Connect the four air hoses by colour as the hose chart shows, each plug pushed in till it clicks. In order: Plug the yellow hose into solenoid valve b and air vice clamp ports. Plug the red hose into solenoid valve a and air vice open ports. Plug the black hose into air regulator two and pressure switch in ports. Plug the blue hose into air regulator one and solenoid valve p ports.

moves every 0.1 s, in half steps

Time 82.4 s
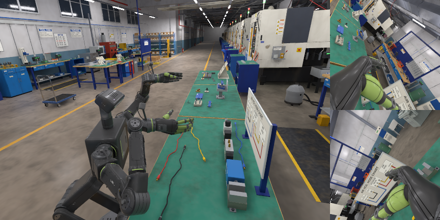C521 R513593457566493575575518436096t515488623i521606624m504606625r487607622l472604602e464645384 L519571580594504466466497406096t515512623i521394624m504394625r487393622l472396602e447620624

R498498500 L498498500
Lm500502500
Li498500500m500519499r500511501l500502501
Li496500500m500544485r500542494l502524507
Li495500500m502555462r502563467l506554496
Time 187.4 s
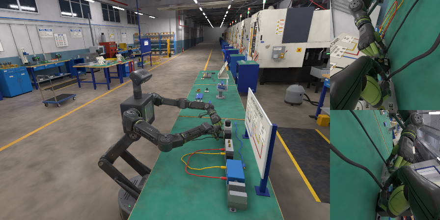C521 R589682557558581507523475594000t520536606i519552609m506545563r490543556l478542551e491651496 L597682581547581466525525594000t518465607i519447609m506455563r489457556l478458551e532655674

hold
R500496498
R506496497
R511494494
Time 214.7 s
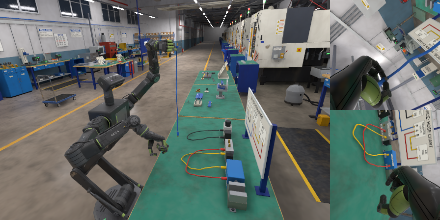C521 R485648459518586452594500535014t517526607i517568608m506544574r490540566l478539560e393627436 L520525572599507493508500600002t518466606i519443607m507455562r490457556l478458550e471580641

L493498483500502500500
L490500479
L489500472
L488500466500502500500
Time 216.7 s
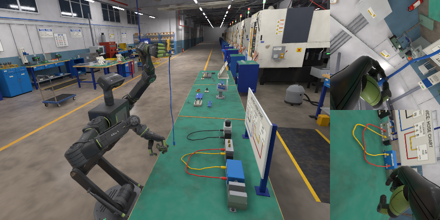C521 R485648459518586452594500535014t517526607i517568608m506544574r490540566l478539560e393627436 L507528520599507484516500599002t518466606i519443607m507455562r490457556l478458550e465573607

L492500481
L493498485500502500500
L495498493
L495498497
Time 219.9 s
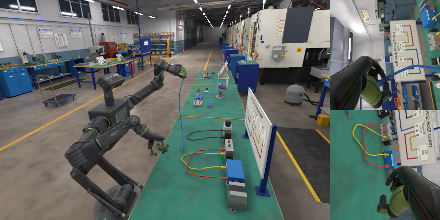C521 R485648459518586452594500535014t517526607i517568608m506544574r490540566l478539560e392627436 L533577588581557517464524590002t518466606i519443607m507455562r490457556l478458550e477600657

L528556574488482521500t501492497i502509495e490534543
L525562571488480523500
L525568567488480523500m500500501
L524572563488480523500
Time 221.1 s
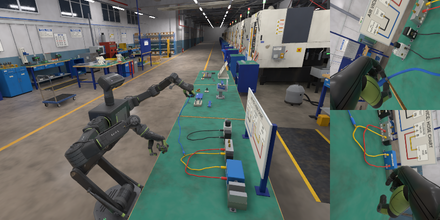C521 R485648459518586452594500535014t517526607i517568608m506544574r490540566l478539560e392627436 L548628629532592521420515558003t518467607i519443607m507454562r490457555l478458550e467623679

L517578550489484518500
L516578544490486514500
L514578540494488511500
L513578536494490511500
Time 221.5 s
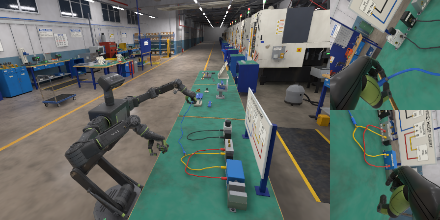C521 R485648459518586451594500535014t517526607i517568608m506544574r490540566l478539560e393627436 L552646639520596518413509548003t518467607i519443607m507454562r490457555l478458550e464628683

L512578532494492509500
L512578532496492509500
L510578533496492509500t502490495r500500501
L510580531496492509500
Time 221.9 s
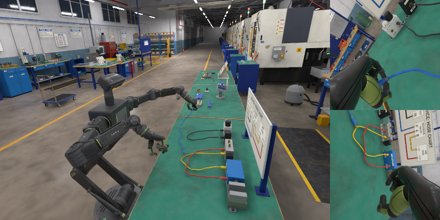C521 R485648459518586451594500535014t517526607i517568608m506544574r490540566l478539560e393627436 L554665646511598515409504542003t518467607i519443607m507454562r490457556l478458550e462633684

L510578531495492507500e493512505
L509574529495492507500
L506566523495494507500t501489494
L505558517497496505500t501490495
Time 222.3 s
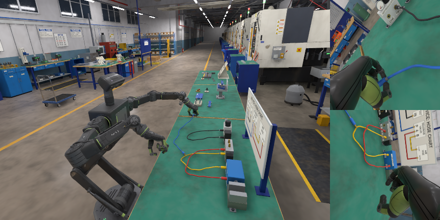C521 R485648459518586451594500535014t517526607i517568608m506544574r490540566l478539560e393627436 L556681652505599512407500537003t518467607i519443607m507454562r490457556l478458550e462636684

L503548514498498502500i501508496
L501542508
L499532504
L498522502
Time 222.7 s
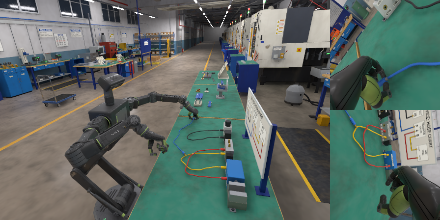C521 R485648459518586451594500535014t517526607i517568608m506544574r490540566l478539560e392627436 L557689653504599511407499537003t518467607i519443607m507454562r490457556l478458550e462639684

L498514502
L498508500
hold
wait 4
L499496496
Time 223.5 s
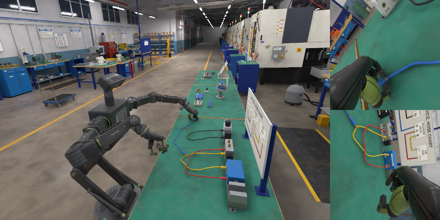C521 R485648459518586451594500535014t517526607i517568608m506544574r490540566l478539560e393627436 L557692654504599511407499537003t518467607i519443607m507454562r490457556l478458550e462640684

hold
hold
L498496498
hold
Lt502493496i501506497
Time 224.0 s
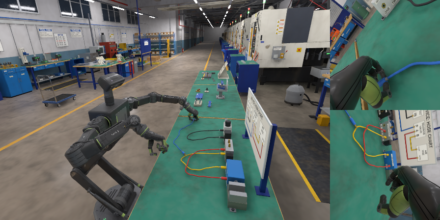C521 R485648459518586451594500535014t517526607i517568608m506544574r490540566l478539560e393627436 L557692653504599511407499537003t518467607i519443607m507454562r490457556l478458550e462640684

Lt500497499i500502499
Lt500501500i500499500
Lt500503500i500497500
Lt500505500i500496500
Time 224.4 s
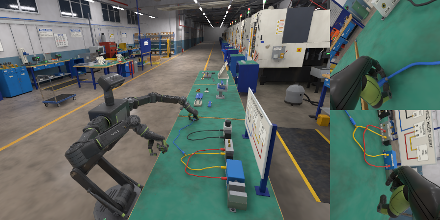C521 R485648459518586451594500535014t517526607i517568608m506544574r490540566l478539560e393627436 L557692653504599511407499537007t518469607i519440608m507454562r490457556l478458550e462640684

Lt500508500i499491500m500501505r500502503l500502503
Lt499505500m500501506r500501503l500501503
Lt499501499i499496500m500500506r500502507l501502506
Li499499500m500500506r500500504l501501503
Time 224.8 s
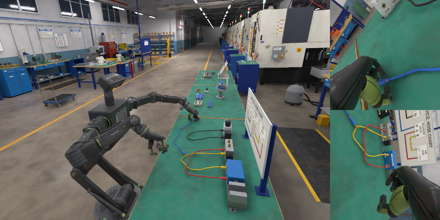C521 R485648459518586451594500535014t517526607i517568608m506544574r490540566l478539560e393627436 L557692653504599511407499537016t517475607i518432608m507455569r490459561l478460555e462640684

Lm500501505r500501503l501502503
Lm500501504r500500502l501501503
hold
Lr500500502
Lr500500502
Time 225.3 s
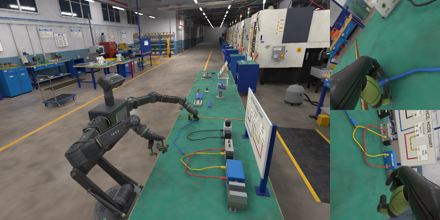C521 R485648459518586451594500535014t517526607i517568608m506544574r490540566l478539560e393627436 L557692653504599511407499537014t517474606i517432608m507456574r490459565l479462559e462640684

Ll500499501
L498492500r500501501
L498484500
R501500504 L498472500
R504502511 L498462500502498500500
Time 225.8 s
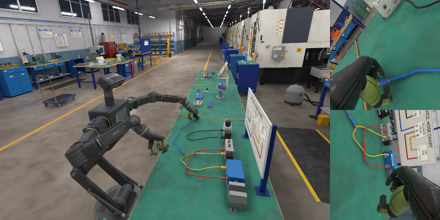C521 R485648460518586451594500535014t517526607i517568608m506544574r490540566l478539560e393627436 L557689653504599511407500537014t517474606i517432608m507456574r490460566l479461560e462639684

R513508528 L498460498506498497500
R523514547 L498462498508500497500
R532518565 L498468500509502496500
R541522580502498500500 L498476500513500495500
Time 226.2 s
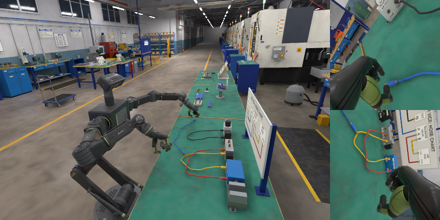C521 R491651469518586452594500535014t517526607i517568608m506544574r490540566l478539560e403627438 L557681653506598517407500537014t517474606i517432608m507456574r490460566l479461560e462637684

R545526587 L500480498515500495500
R545528589e589494532 L498480498515500495500
R543526588 L498480498515500493500
R545524587 L498478498515500493500
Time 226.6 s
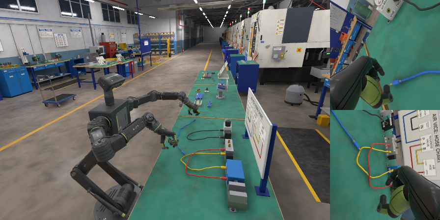C521 R501657489518586452593500536014t517526607i517568608m506544574r490540566l478539560e422626444 L557677654510595528407499536014t517474606i517432608m507456574r490460566l479461560e463636684

R545528587502498500500 L498478498513500494500
R545526587 L498480498513500495500
R544526585 L496482499515500495500
R544526585e569506566 L498480498515500493500e502490498
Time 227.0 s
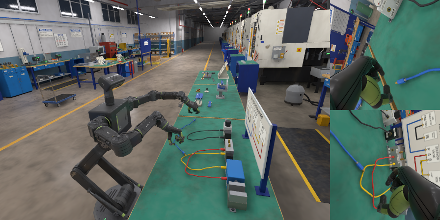C521 R512664508518586453593500536014t517526607i517568608m506544574r490540566l478539560e441629457 L557673654514591538407499536014t517474606i517432608m507456574r490460566l479461560e463635684

R539524578e558506560 L498480498513500494500
R532518565e547506556 L498482498511500496500
R523514545 L495488497508500497500
R513506526502498498500 L495492497506500499500
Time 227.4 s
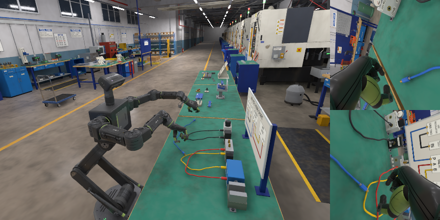C521 R520668523518586453593500536014t517526607i517568608m506544574r490540566l478539560e451630469 L557670654518587545407500537014t517474606i517432608m507456574r490460566l479461560e463634683

R504502511
hold
hold
hold
hold
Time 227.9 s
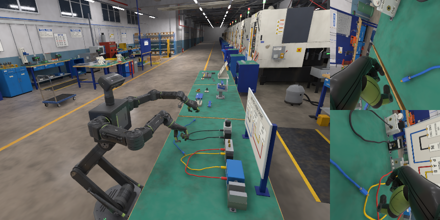C521 R521669525519587454593499537014t517526607i517568608m506544574r490540566l478539560e452630471 L557670654517587547407499537014t517474606i517432608m507456574r490460566l479461560e464634683

hold
hold
R497496496
hold
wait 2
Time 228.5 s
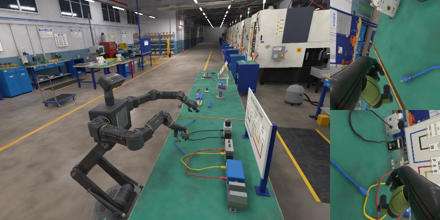C521 R521669524519587454593499537014t517526607i517568608m506544574r490540566l478539560e452630470 L557670654517587547407499537014t517474606i517432608m507456574r490460566l479461560e464634683

R498514500 L498512498500508498500
R498532500 L498530500500516498500
R498550498 L498550500500522500500
R498562498 L498562500500528500500
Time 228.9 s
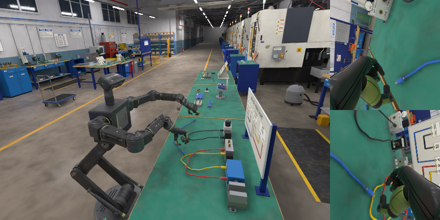C521 R521677525519587454593499537014t517526607i517568608m506544574r490540566l478539560e452634470 L557679654524587544413499549015t517474606i517432608m507456574r490460566l479461560e461635685

R498564498 L498564500500530500500
R498558498 L498556500500524498500
R498546498e498520500 L498542500500514498500
R498532498 L498530500500506500500
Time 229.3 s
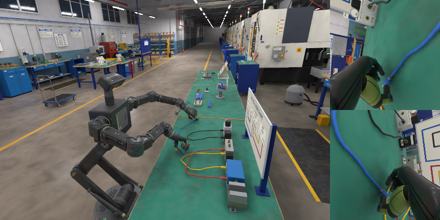C521 R521689524519587454593499537014t517526607i517568608m506544574r490540566l478539560e452641471 L558690654530587540421500561015t517474606i517432608m507456574r490460566l479461560e459638687

R498520498 L498520498
R498512498 L498512498
R498504498 L498504498
hold
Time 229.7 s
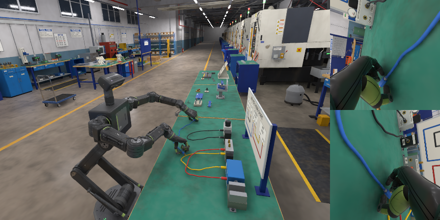C521 R521691524519587454593499537014t517526606i517568607m506544574r490540566l478539560e452642471 L558692654531587539421500561014t517474606i517432607m507456574r490460566l479461560e459639686

R498504498500500502500
hold
Ri500500501
Rt501504500i501496501 Lt501495500i501504501
R498502498
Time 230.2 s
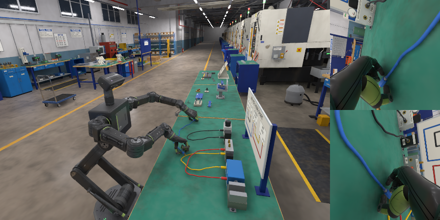C521 R521691525519587454593499537013t517527606i517567607m506544574r490540566l478539560e452642471 L558692654531587539421500561013t517473606i517433607m507456574r490460566l479461560e459639686

Rt501504500i501495500 L496500499i500505500
R496502499i500495500 Lt500498500i500505500
Rt500502500i500495500 L496500501i501505500
Rt500502500i500496501 Lt500499500i501504500
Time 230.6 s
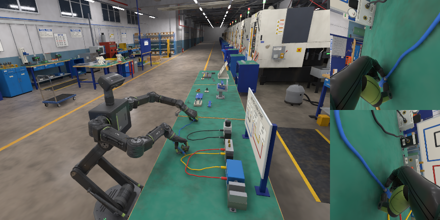C521 R521691525519587454593499537006t517531606i518561607m506544574r490540566l478539560e452642471 L558692654531587539421500561006t518468606i518439607m507456574r490460566l479461560e459639686

Rt500503500i500496501 Lt500498500i501504500
Rt500503500i500496501 Lt500501500i499500500
R495502497t500500499i500498499 Lt500496498i500504498m500500499r500500499l500500499
Rt501505497i501494497m500500498r500500498l501500498 Lt501491496i501508496m500500497r500500497l500500497
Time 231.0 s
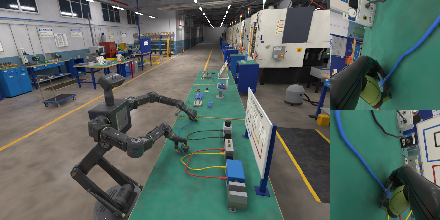C521 R521691525519587454593499537004t517533607i518559608m506544574r490540566l478539560e452642471 L558692654531587539421500561005t517468606i518441607m507456574r490460566l479461559e459639686

Rt502510494i502490494m500500497r500500497 Lt501488494i502511494
Rt502512494i502489494m500500497l501500497 Lm500500497r500500497l501499497
Rt501512495i502488494m500500497r500500497 Lt501488494i502512494m500500497r500500497l501499498
R497494496m500500497r500500497l501500497 L498494498m500500497l501499498
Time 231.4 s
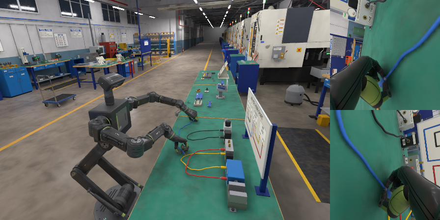C521 R521691525519587454593499537002t518534605i518558607m506544571r490540563l479539557e452642471 L558692654530587539421500561003t518466605i518441607m507456570r490460562l479460556e459639686

R497486496m500500497 L496484499m500500497r500500497l500500498
R497472492t500510495i502489494m500500497r500500497l500500498 L495470493t501490496i502511495m500500497l500500498
R493458485500502500500t500506497i501493496m500500497l500500498 L493454485t501494498i502507497m500500497r500499497l500500498
R489444472500506500500t500504498i501494497m500500497r500501497l500501498 L489440472500498498500t500496498i501506497m500500497l500499498
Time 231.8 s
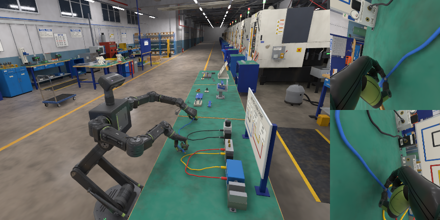C521 R521686523518587454593500537002t517534606i518558608m507544567r490540559l479539554e451640469 L557687653530587539421500561003t518466606i518441608m507456566r490460559l479460553e459638687

R486434458500508500500m500500497l500501498 L484430460500496500500m500500497r500499498l500499498
R484432446500510500500m500500497r500501498e478460468 L482428446502496500500m500499498r500499498
R482432434500514500500m500501498r500501499l500501499 L478428437502494500500l500499499e525482483
R478440427498516500500 L475436429500494500500e527482481
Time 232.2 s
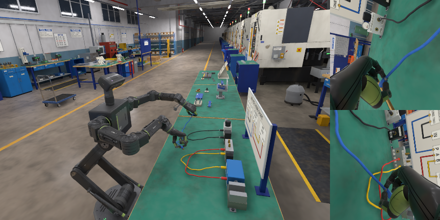C521 R517672512515587452596500529002t517534606i518558608m507544563r490541557l478541552e446632462 L554672642529586541419500559003t518466606i518441608m507455563r490459556l478458551e462635685

R477448421498516500500 L474446424500494500500t500495498r499498499e534488473
R476460415498518500500i501494496r500501499l500501499 L470458416500492500500e541488468
R475466409500520500500 L469464410502490500500t501494497i502507496
R473470407500520500500 L469468408502492500500t501493496i502508495
